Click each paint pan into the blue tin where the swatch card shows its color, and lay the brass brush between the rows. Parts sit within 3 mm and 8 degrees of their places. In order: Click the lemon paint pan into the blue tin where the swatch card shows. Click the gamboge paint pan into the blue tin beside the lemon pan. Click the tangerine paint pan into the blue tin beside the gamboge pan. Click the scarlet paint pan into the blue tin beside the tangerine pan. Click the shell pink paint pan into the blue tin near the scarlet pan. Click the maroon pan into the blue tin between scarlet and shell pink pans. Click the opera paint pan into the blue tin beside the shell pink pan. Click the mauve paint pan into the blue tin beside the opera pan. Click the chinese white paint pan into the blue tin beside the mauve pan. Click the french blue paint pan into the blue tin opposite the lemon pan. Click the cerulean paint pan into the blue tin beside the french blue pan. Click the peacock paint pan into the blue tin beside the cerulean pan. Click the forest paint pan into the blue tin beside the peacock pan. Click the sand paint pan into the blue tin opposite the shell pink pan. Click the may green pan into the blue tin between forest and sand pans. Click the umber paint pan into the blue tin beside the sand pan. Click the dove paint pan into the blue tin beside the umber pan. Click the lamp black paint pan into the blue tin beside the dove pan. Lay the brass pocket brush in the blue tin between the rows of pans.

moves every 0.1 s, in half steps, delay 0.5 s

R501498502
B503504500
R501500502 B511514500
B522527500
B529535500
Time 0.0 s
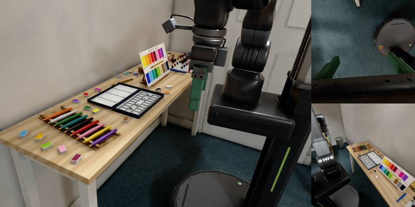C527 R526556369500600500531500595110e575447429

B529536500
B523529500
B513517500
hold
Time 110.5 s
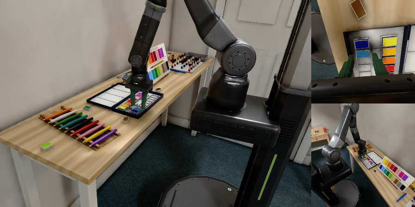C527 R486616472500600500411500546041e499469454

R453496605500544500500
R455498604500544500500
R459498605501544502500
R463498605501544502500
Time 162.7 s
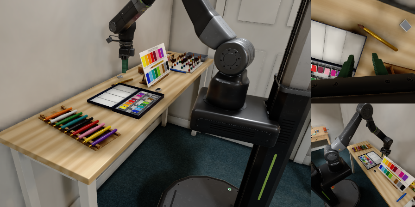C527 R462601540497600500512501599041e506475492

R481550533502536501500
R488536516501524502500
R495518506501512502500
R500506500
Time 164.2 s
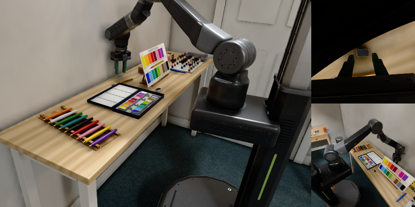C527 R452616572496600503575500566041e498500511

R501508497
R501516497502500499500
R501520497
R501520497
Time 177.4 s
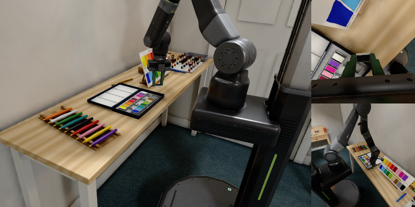C527 R507612522500600500598500520031e518466492

R500512492500522500500
R501506497500510500500
hold
hold
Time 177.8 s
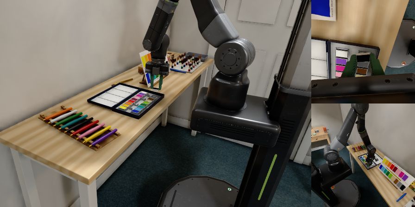C527 R505613511500600500597500474031e514466486

hold
R502508499
R504518499500502500500
R504520499
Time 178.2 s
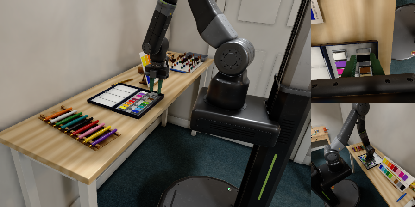C527 R505616509500600500590500456031e511468486

R502516499
R500518500
R502520499
R501522497
R500526500
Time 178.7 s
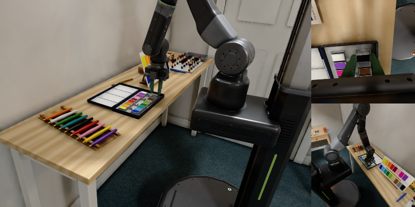C527 R505618509500600500590500456031e509469487

hold
hold
R502516499
R502508499
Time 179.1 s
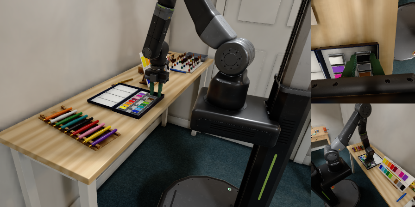C527 R505621509500600500589500455031e507472488

R502500499
R501494498
R501492498
hold
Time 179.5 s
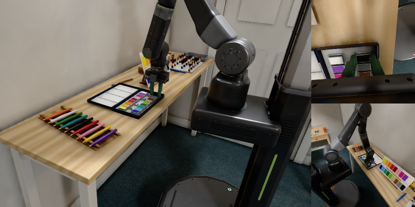C527 R505621509500600500589500455031e507472489

R500494500
hold
hold
R502496499501500502510
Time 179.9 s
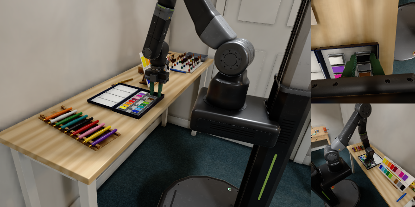C527 R505621509500600500589500455031e507472488

hold
hold
hold
hold
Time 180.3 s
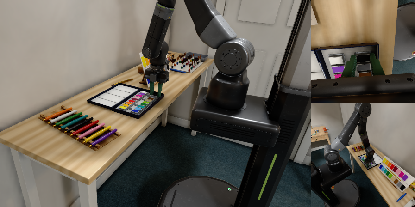C527 R505620509501600500589499455031e508472488

hold
R499496498
R497478499
R492458500500502500485
R463446509500506500500
R429448520500510500500
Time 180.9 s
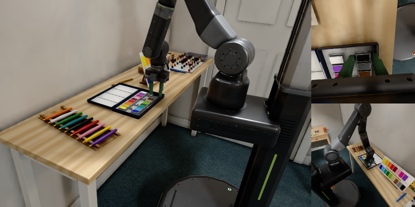C527 R505620509500600500589500455041e508471488

R404466528500512500500
R397486532500512500500
R398496544500510500500
R402498555501510502500
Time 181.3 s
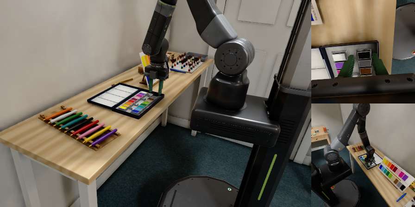C527 R504616509500600500589500455041e511468486

R415500570501510502500
R427500581500510500500
R438500592500512500500
R446506596501512502500
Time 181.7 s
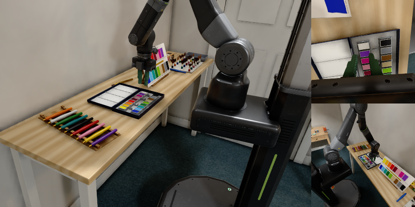C527 R486608515500600500585500448026e511466482

R457520584501510502500
R468532564502508501500
R482534537503506501500
R494528514
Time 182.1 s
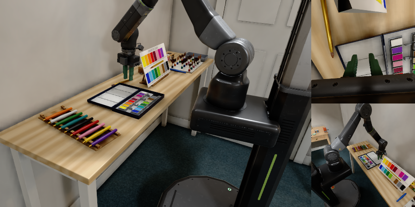C527 R467608529500600500581499442026e504475488

R501514502
R499504498500500500500
hold
R501498497
